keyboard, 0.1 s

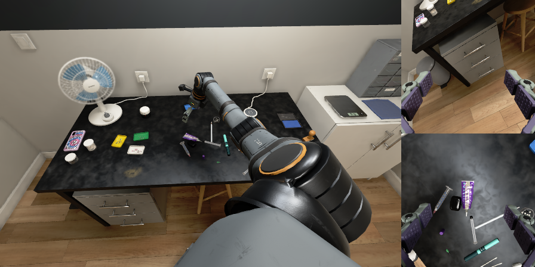R -49 602 673, -28 95 16, 50 0 87, 106. L -510 669 -31, 8 48 88, 89 36 -28, 106. Camera 1544, 0 74 67, 100 0 0

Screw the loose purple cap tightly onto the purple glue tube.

R> f9 L> f9
